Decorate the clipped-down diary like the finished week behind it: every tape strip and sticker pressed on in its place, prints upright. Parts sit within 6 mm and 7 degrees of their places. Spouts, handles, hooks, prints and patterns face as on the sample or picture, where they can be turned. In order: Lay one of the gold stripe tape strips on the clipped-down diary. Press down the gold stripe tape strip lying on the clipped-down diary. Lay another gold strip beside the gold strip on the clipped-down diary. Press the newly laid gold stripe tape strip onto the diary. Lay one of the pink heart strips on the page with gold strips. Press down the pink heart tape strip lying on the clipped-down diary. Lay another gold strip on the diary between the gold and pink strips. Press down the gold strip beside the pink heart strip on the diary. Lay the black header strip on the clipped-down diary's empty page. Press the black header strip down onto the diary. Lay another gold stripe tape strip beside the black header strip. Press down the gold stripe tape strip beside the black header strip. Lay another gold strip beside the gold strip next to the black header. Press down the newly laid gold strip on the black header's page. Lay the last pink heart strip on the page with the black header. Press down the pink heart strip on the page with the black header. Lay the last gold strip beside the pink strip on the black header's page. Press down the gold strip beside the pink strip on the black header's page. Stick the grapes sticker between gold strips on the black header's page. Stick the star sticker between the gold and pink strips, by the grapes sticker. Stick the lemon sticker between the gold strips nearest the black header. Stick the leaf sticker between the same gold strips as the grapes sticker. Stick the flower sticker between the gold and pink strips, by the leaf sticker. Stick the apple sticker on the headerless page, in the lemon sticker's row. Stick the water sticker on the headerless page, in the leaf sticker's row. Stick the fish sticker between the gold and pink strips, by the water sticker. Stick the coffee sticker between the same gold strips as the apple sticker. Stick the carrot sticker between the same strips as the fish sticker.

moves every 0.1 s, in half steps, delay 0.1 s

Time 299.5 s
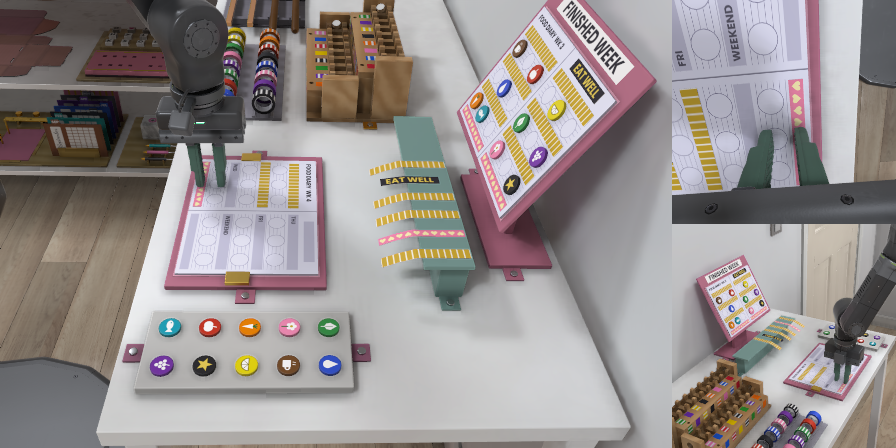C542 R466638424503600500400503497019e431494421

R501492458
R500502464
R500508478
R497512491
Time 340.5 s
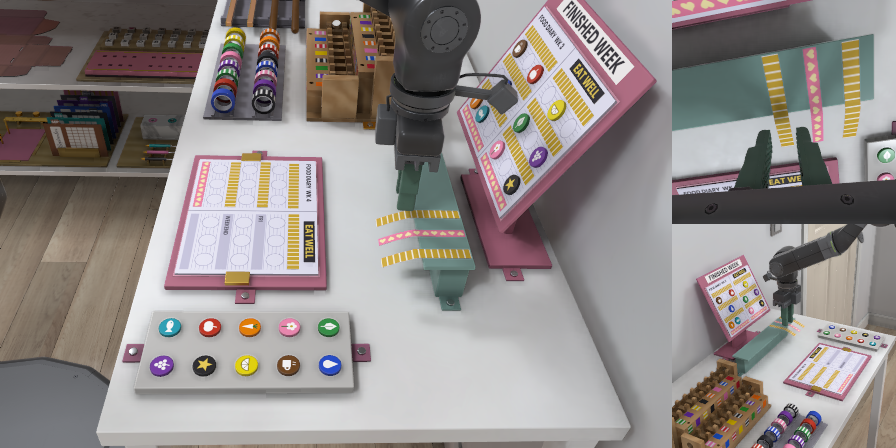C542 R533618393500600500498500400022e455508396

hold
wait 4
R498498502
hold
hold
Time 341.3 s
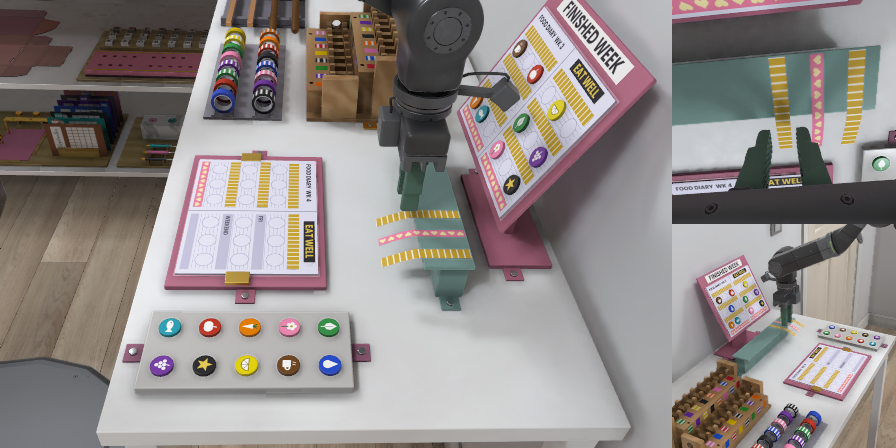C542 R533618393500600500503500400022e456508397

hold
R498510500
R498520500
R498524500
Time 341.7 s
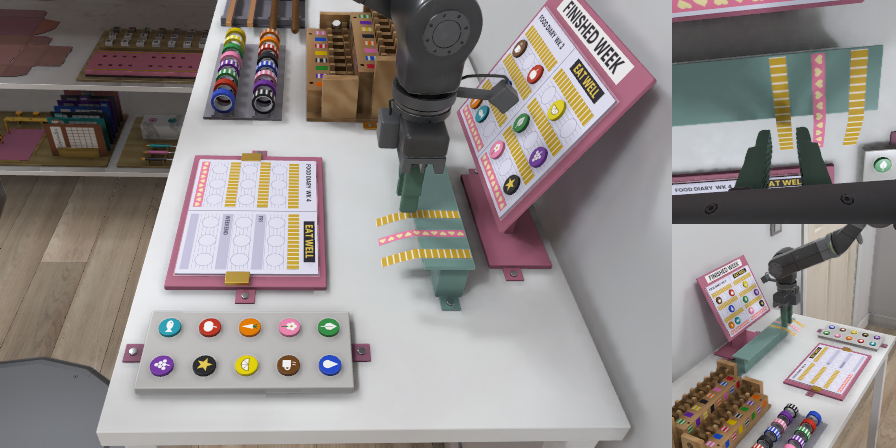C542 R533620393500600500503500400022e456509397

R498522500
R498518500
R498512500
hold
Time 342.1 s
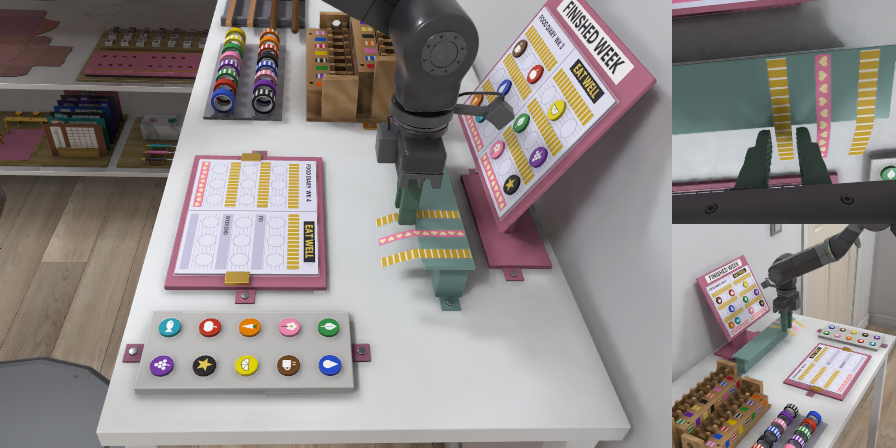C542 R533625393500600500503500400022e458511397

R498500500
R498498500498500498495
hold
R498498502500500500500
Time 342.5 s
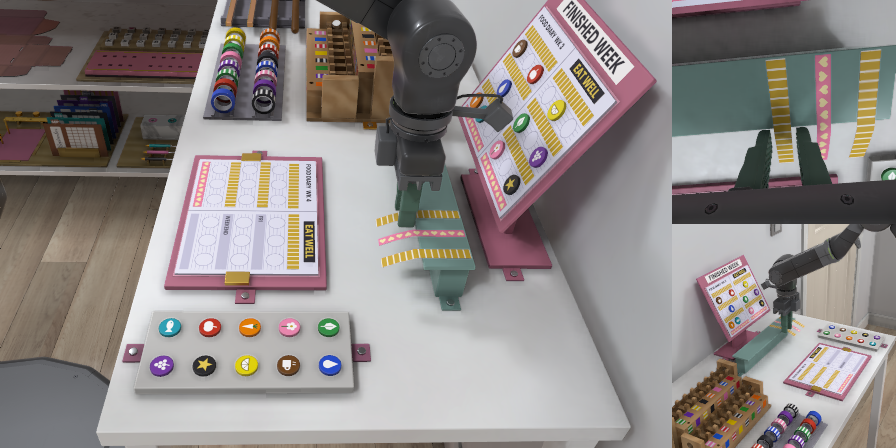C542 R533625393501600500503500400021e458511397

R498500500500500500495
hold
R498500500500500500495
R498498500
R498488500
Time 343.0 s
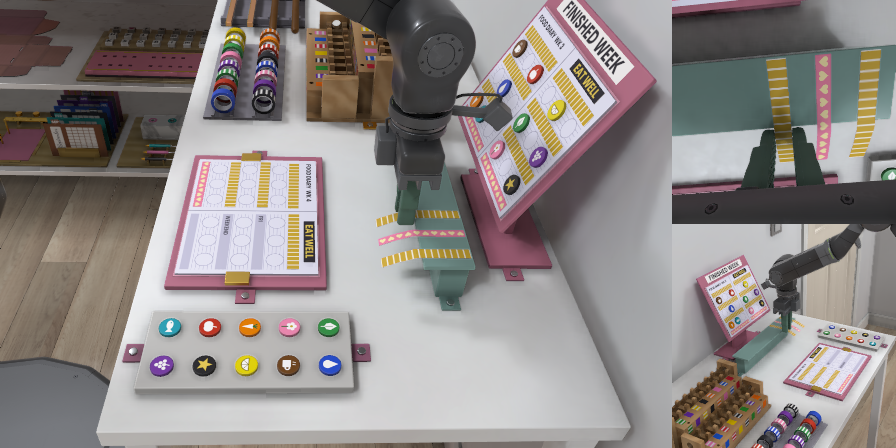C542 R533625393501600500503500400015e458511397

R498478500
R494472501500504500500
R490472500500510500500
R484476501500522500500
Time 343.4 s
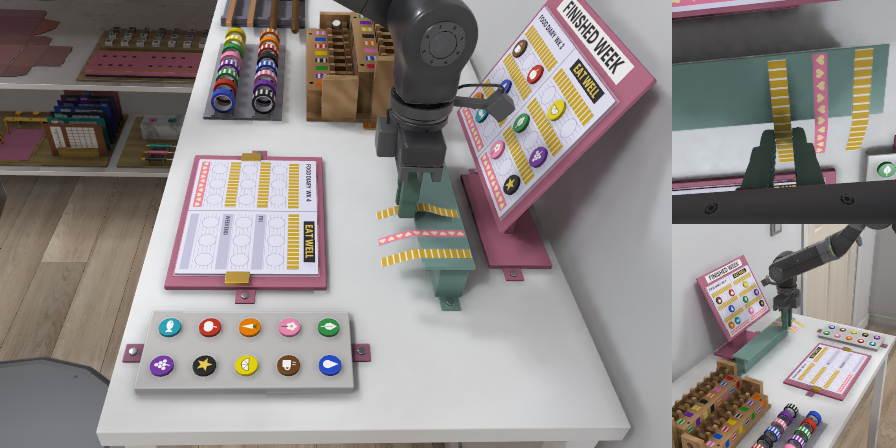C542 R533621393500600500502500400015e456509397

R475480502500530500500
R465490504500536500500
R459496505500538500500
R454498506500538500500
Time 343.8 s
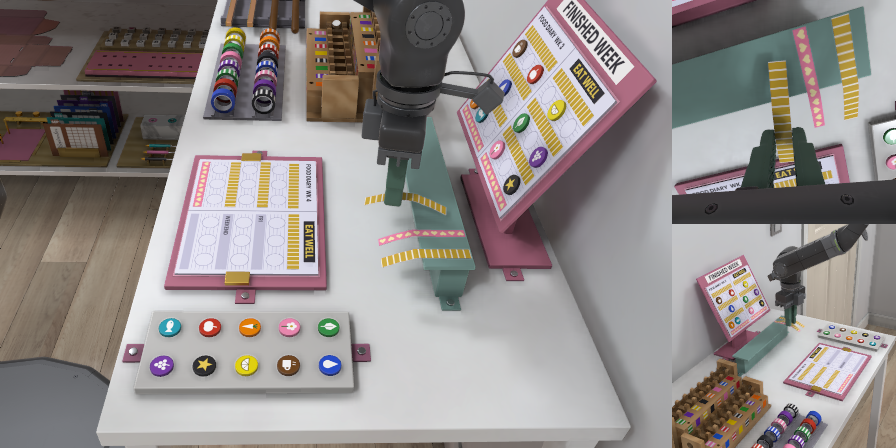C542 R528618394500600500481500402015e452505397

R455498504502538500500
R455498504502538500500
R455498504500538500500
R455500504500538500500
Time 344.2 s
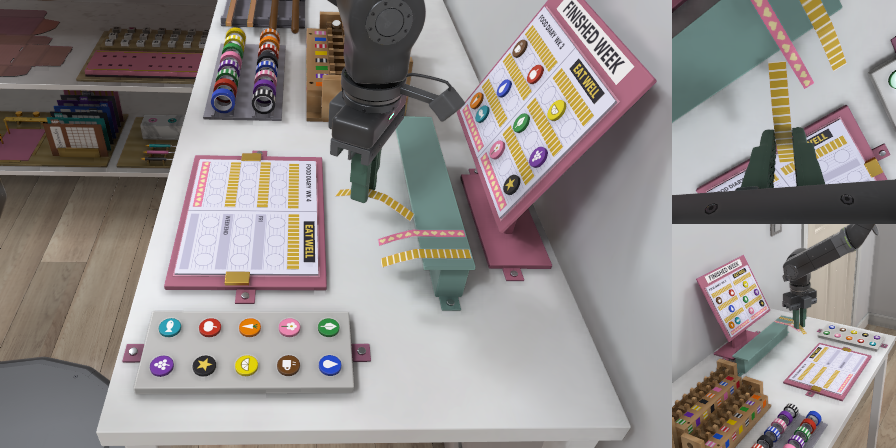C542 R518618395500600500454501411015e447499397

R455500504500540500500
R454502506500538500500
R454504506500538500500
R455514504500538500500
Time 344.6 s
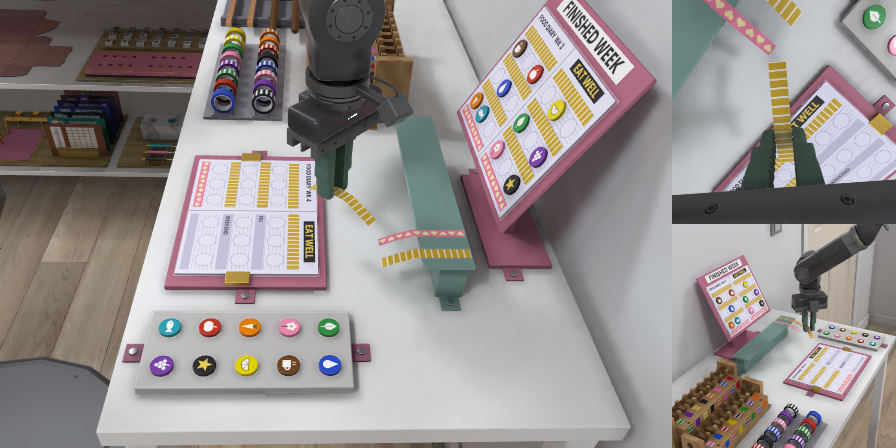C542 R509618396501600500430500428015e442495398

R455524504500538500500
R455532504500538500500
R455534504500538500500
R455534504500538500500
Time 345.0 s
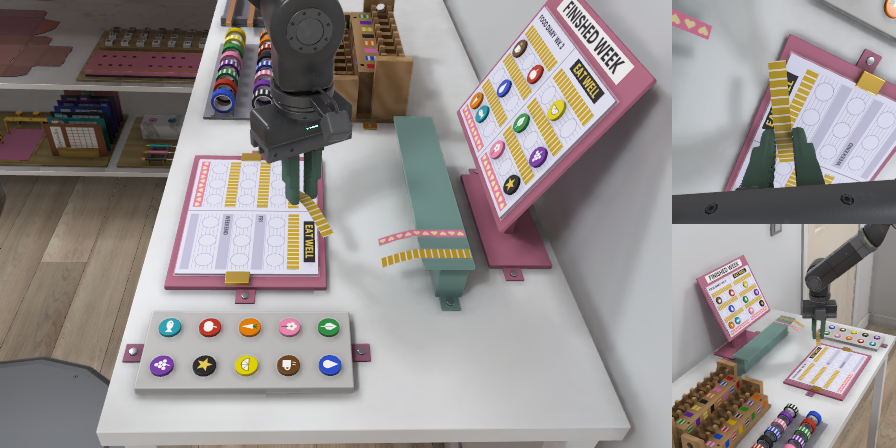C542 R499623397501600500412501452015e439493399

R455534504500538500500
R461528503502540500500
R467518504502538500500
R475510502500530500500
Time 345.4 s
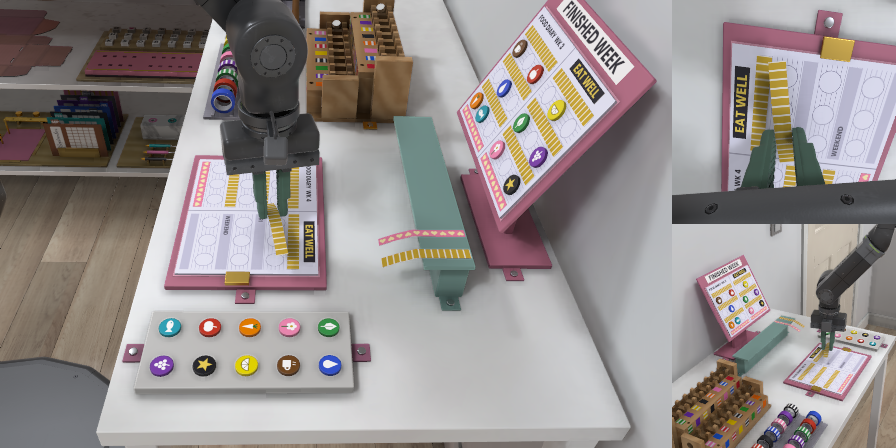C542 R490630398501600500402501479015e440494401

R482504501500520500500
R490502500500512500500
hold
hold
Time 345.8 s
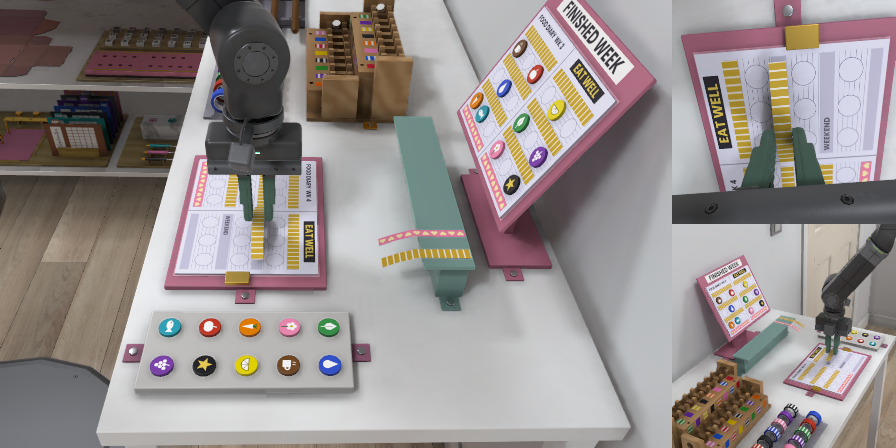C542 R486632399500600500400500496015e439493402

hold
R500508500
R500518500
R498524500
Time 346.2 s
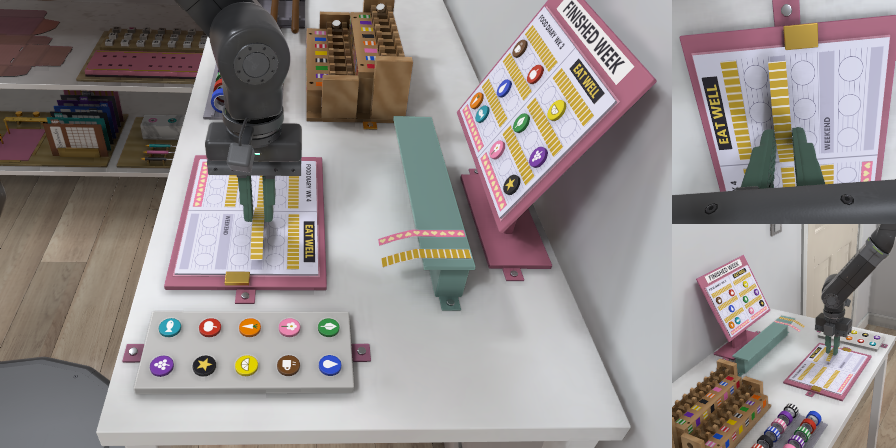C542 R486633399500600500400500497015e440494402

R498522498
R498516498
R498510500500500500510
R498506500500500500507
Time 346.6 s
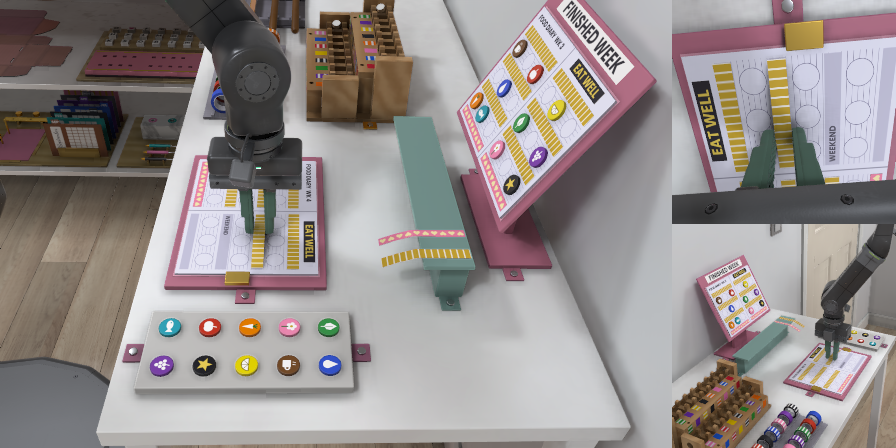C542 R486637399500600500400500496015e443497403

hold
hold
hold
hold
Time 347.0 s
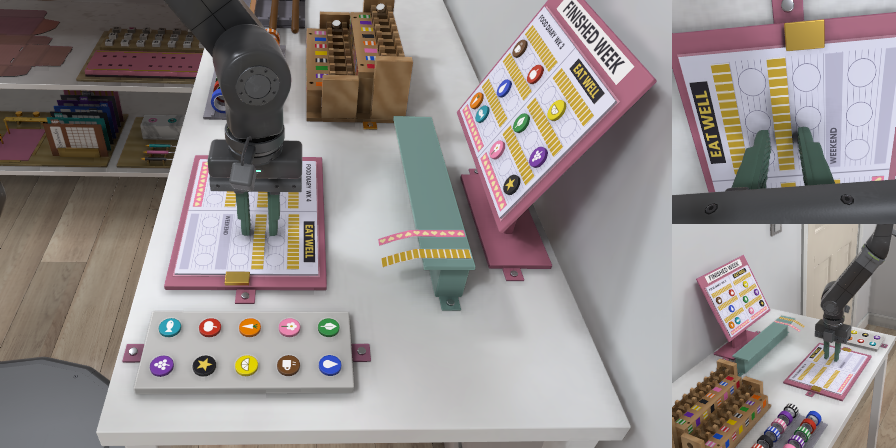C542 R486638399500600500400500496024e444497403

hold
R500490502
R501484504
R508486512500500498500
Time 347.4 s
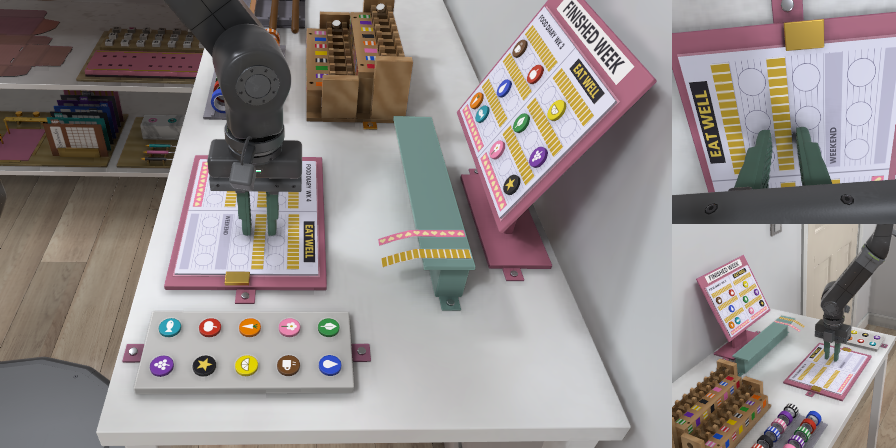C542 R486638399500600500400500496022e443497403

R517492521501500496500
R517500521
R511506516500500498500
R505512509
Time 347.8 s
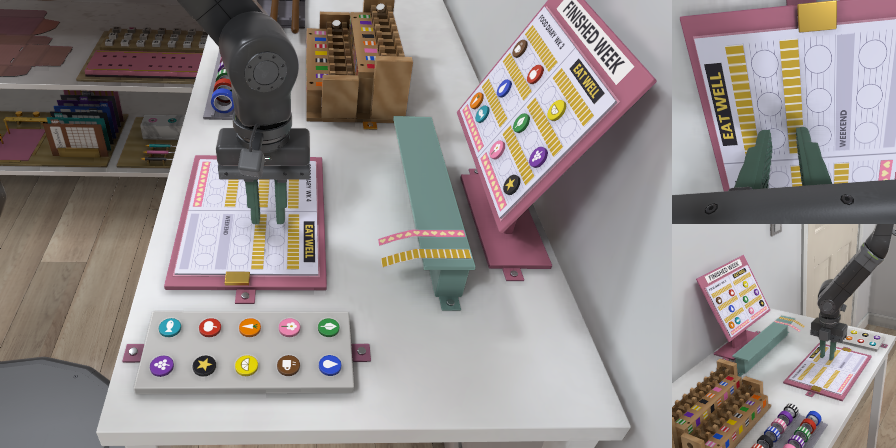C542 R489636403502600500400502496022e442497405

R502516502
R500516498
R498512498
R498504498
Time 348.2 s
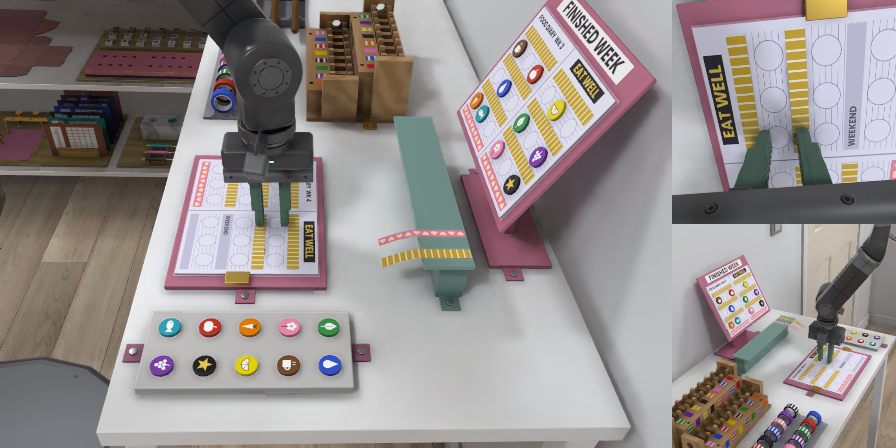C542 R490638404502600500400502497022e444499406

R499494496
R500488478
R500486462
R499494457
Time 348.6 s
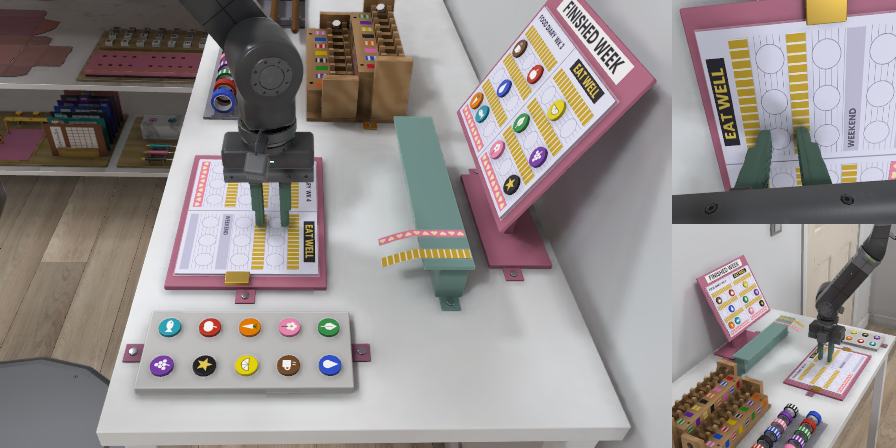C542 R490637402502600500400502496022e444498405

R498502463
R499510480
R499514494
R498514500
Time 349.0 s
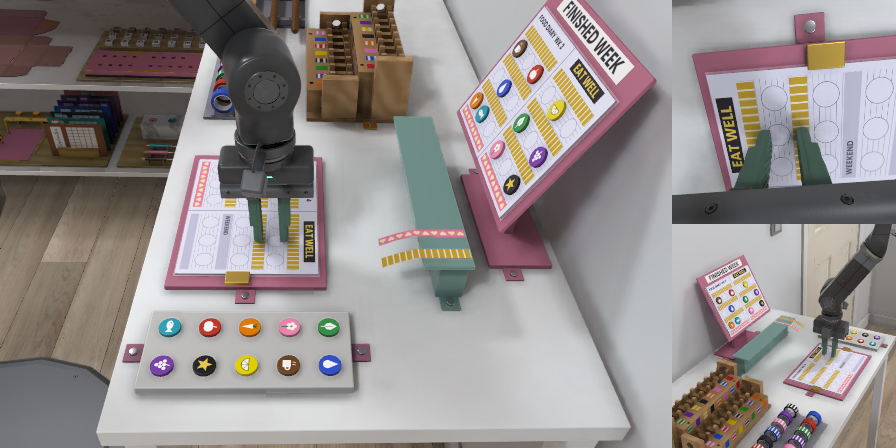C542 R491638395502600501400502497022e445498400

R498510500
R498504500
R498494498
R499488480
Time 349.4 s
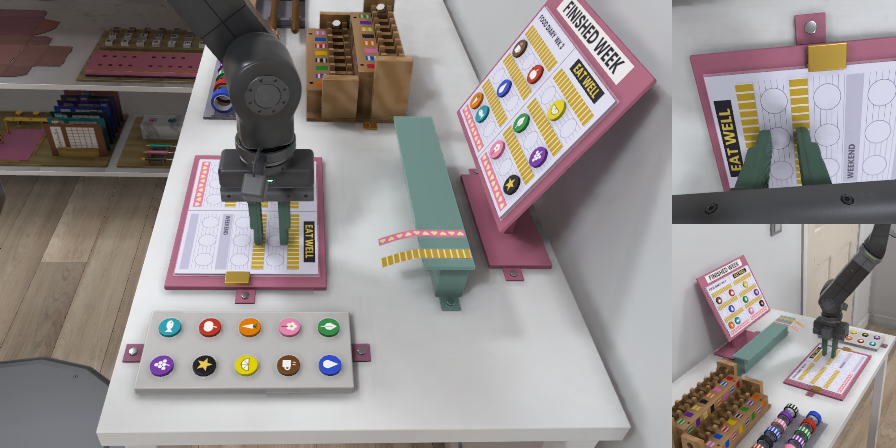C542 R491638395502600500400502496022e446498400

R499486461
R499494457
R500502465
R499508480
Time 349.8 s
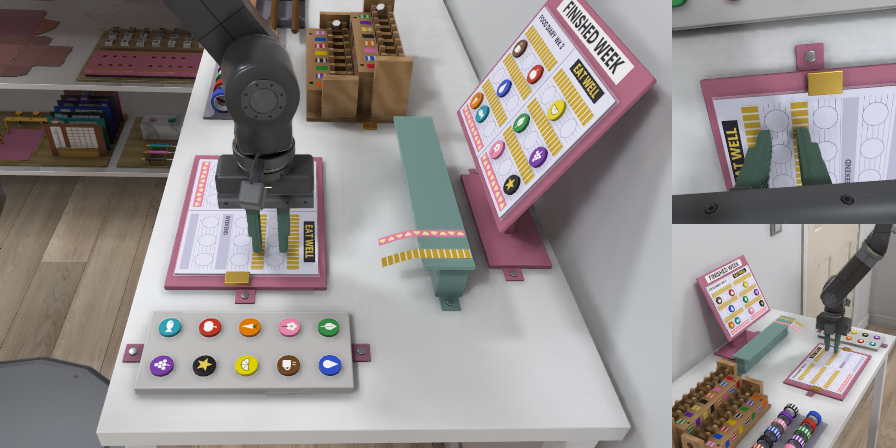C542 R491637388502600501400502496022e445497396

R499512494
R498512500
R498510500
R498514502499500504500
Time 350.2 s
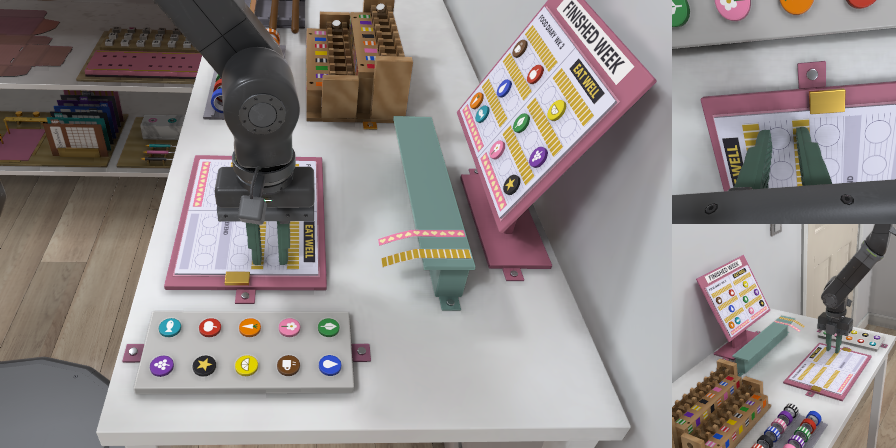C542 R491638386502600500400502496022e447498395

R498516502499500508500
hold
R498516500500500498500
hold
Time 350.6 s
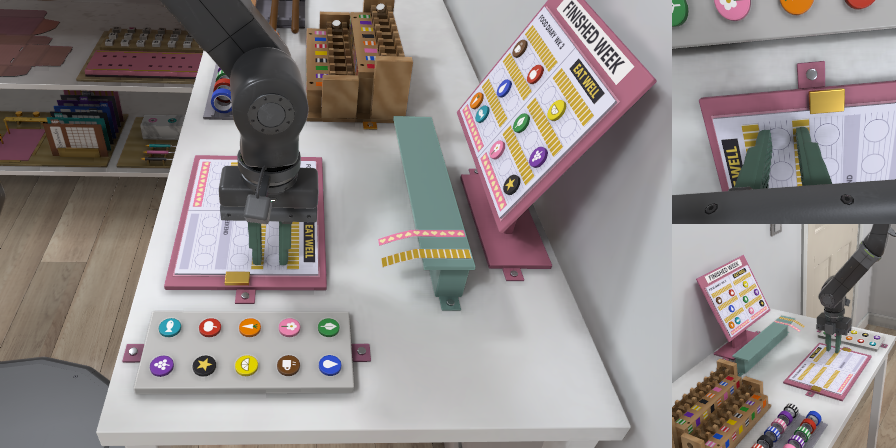C542 R491639386499600500400499496022e447499395

hold
R498500500
R500482500500498498497
R504460501500486498500
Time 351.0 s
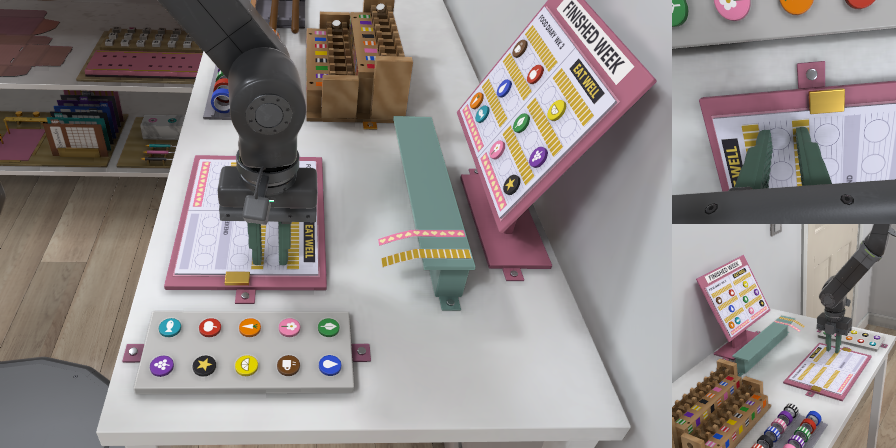C542 R491639386499600500400499496022e447499395

R508448499500474498500
R518450499500466500500
R527456498500462500500
R536460500500462500500
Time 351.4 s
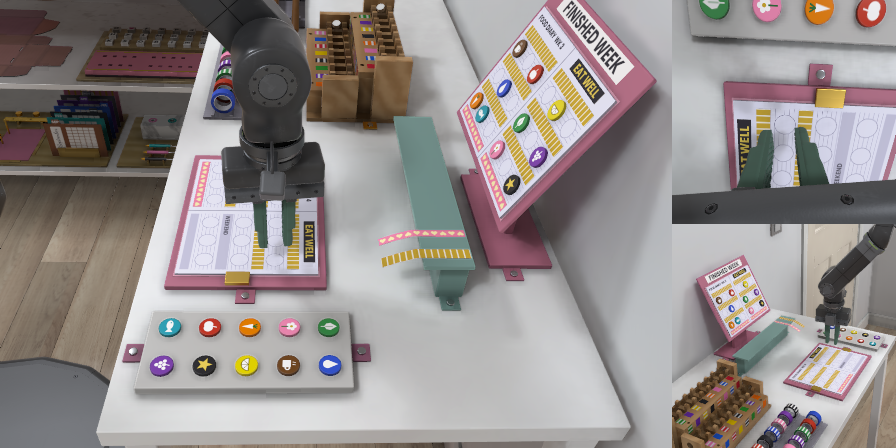C542 R493629385500600500402500480019e442494394

R541464499500462500500
R541468499500462500500
R541474499500460500500
R541478499500460498500
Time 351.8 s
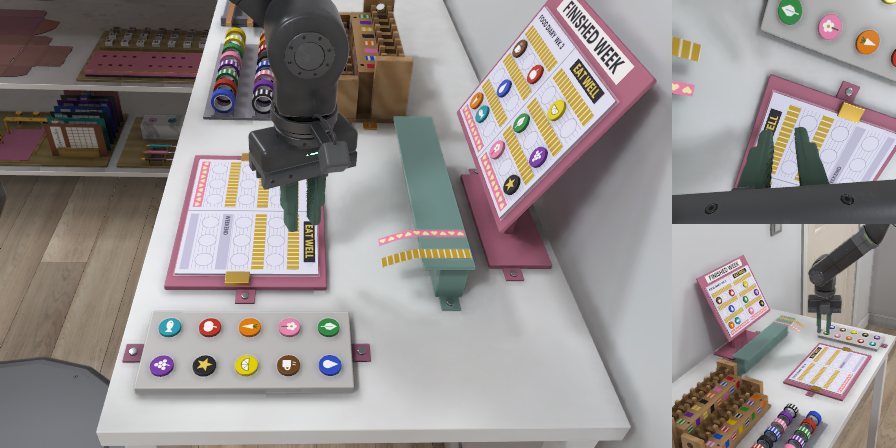C542 R502622385500600500412500452019e441493393

R543482499500462498500
R543484499500462500500
R543488499498462500500
R541494499498462500500
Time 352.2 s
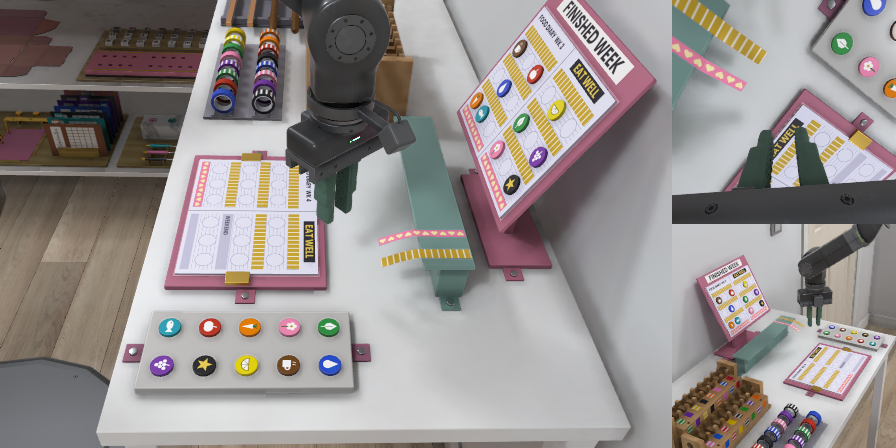C542 R512617385500600500430500429019e444496392

R541496499500460500500
R543500497500460500500
R543502497500462498500
R541504499500462498500
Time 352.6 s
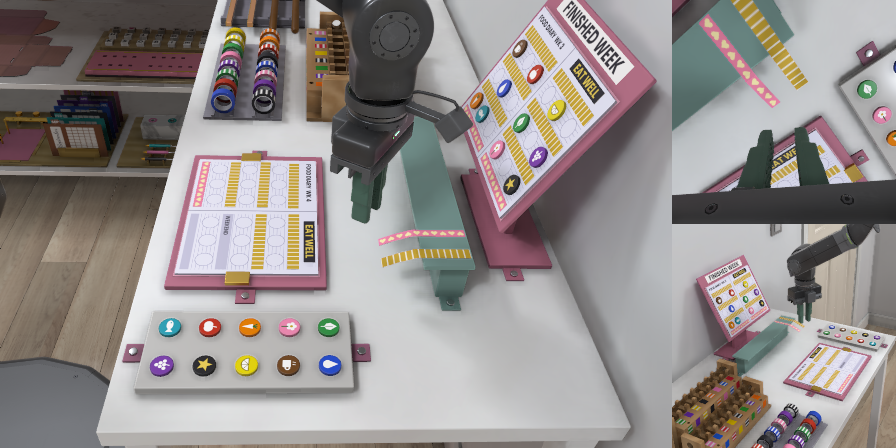C542 R521617385500600500454500411019e449500392

R539504498500462500500
R535504500500462500500
R528502501500462500500
R520502499500464500500
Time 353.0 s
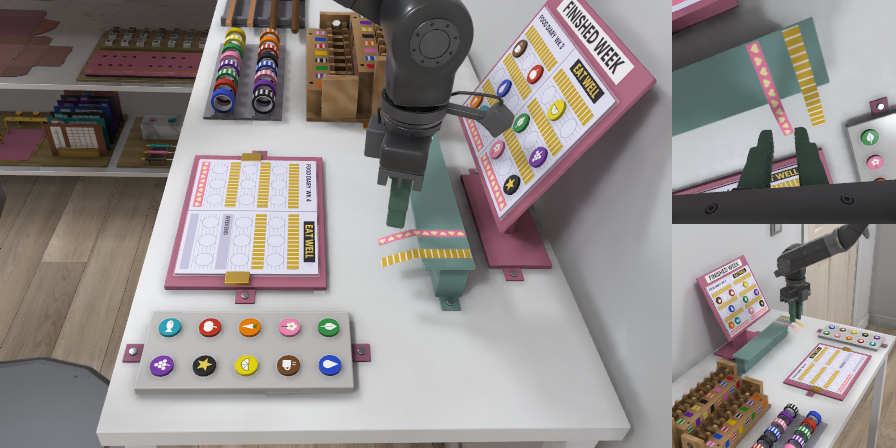C542 R530618384500600500482500402019e454506392

R512502500500470498500
R504500501500482498500
hold
hold
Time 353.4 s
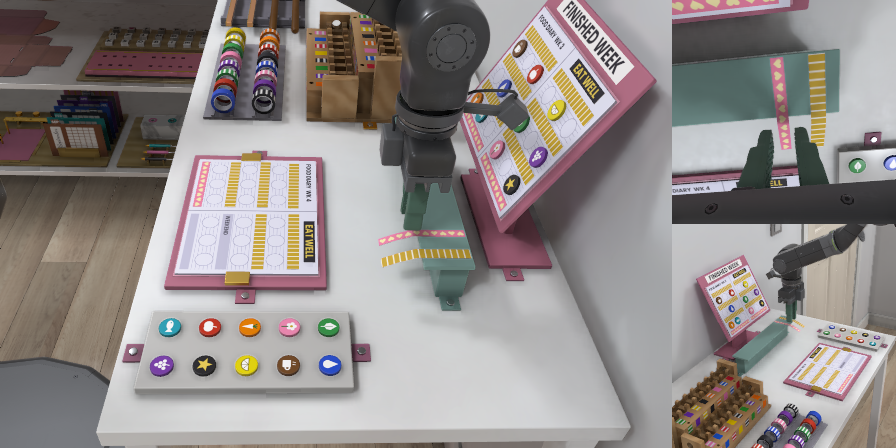C542 R533619384500600500503500400019e456508392

hold
R498508500
R498518500
R498524500
R498524500
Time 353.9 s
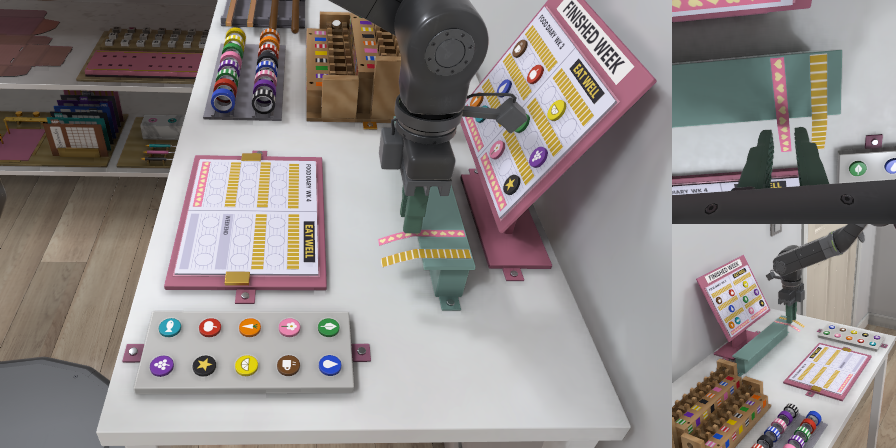C542 R533621384500600500504500400019e457509392

R498518500
R498512500
hold
hold
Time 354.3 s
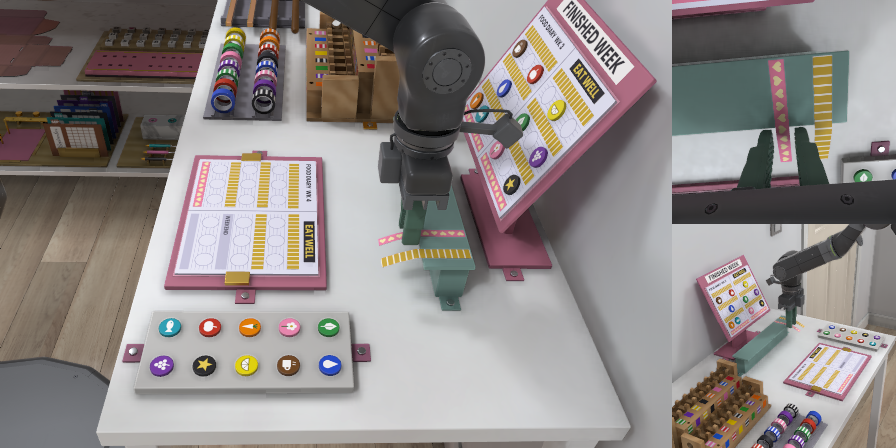C542 R533625384500600500504500400019e459511392

R498498502500500500495
hold
hold
hold
R498498500500500500496
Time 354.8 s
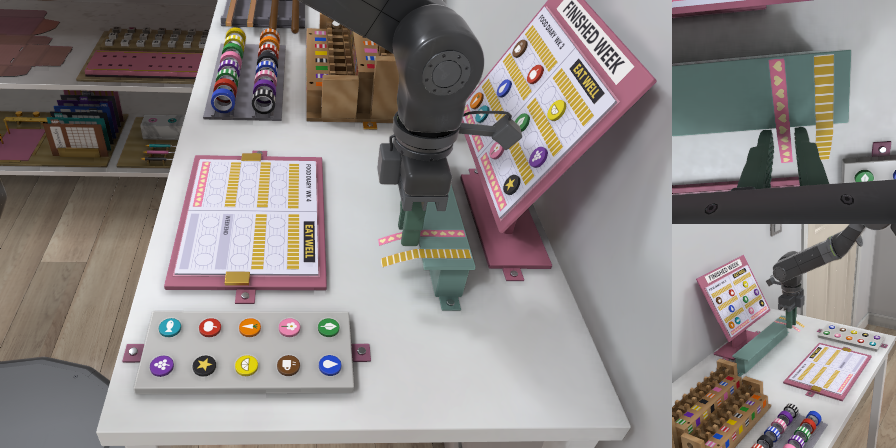C542 R533625384500600500504500400014e459511392

hold
R498498500500500500497
hold
hold
R498488500
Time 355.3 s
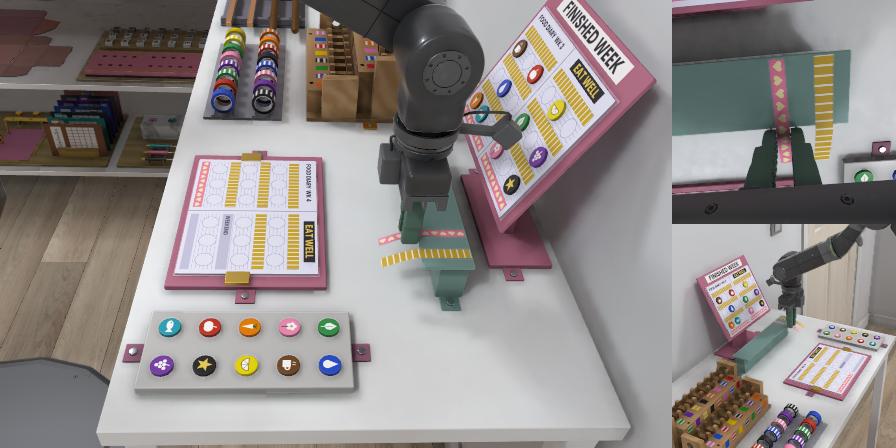C542 R533625384500600500504500400012e459511392

R498478500
R494470501500506500500
R487472502500512500500
R475476504500520500500
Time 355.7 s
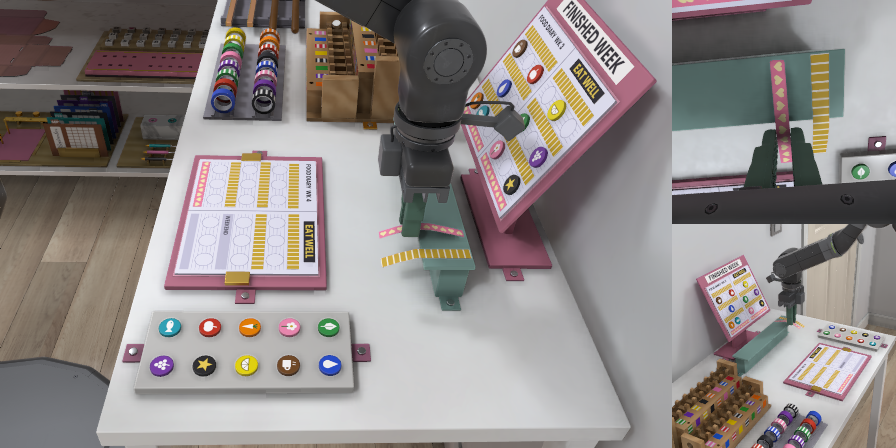C542 R533621384500600500502500400012e457509392

R462482508500530500500
R449490512500536500500
R439494512500538500500
R433498511500538500500
